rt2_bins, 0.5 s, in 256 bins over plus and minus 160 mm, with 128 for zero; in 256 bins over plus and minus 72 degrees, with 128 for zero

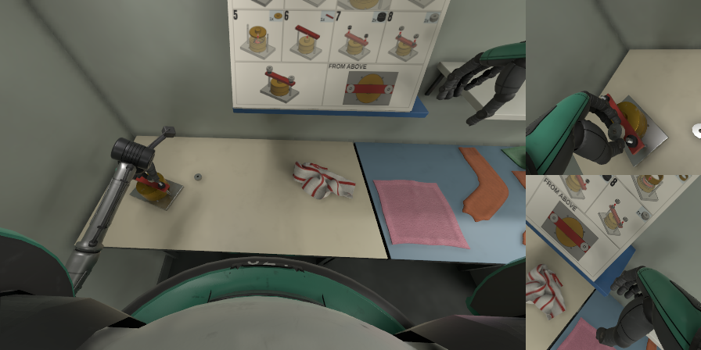R 419 -378 1193, 0 1 -100, 98 18 0, 65, tips 15 7 124, 21 86 126, 4 86 125, -13 87 122, -28 89 109. L 396 373 923, 0 0 -100, -50 -87 0, 22, tips 15 -28 124, 23 -64 125, 6 -66 125, -10 -42 56, -22 -41 51. Base. Head 2 55. Camera 79 3 1430, 55 2 -83, 4 -100 0

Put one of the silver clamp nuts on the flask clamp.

0 128 128 128 128 128 128 83 128 128 128 128 128 128 128 128 128 128 128 128 128 128 128 127 118 110 128 128 128 237 128 128 128 128 128 128 128 128 128 128 128 128 128 128 128 128 128 128 128 128
